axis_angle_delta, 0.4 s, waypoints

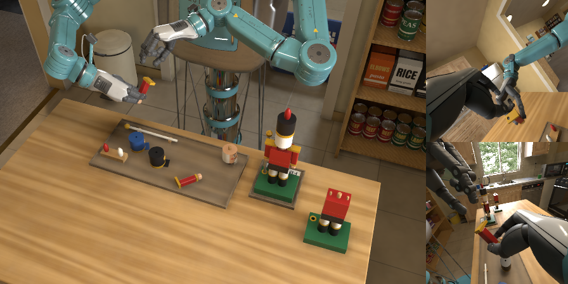R 437 -66 1144, -66 33 -68, 47 88 -3, 4, tips 15 33 124, 16 59 125, 6 45 63. L 400 -44 1238, 42 -42 -81, -71 40 -58, 16, tips 15 -25 124, 16 -68 125, 6 -44 74. Base. Camera 1231 488 1972, -62 -27 -73, -39 92 -1

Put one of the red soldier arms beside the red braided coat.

right position: 0.8 -1.0 2.5; rotation: -0.49 -0.68 0.55 1.3; gripper: 0.0; thumb: 0.1 1.2 -0.4; index: 0.2 -1.2 -0.5; middle: 0.0 0.0 0.0
left position: 0.0 0.0 0.0; gripper: 1.6; thumb: 0.0 0.0 0.0; index: 0.0 0.1 0.0; middle: 0.0 0.0 0.0
base: 0.0 0.1 0.0
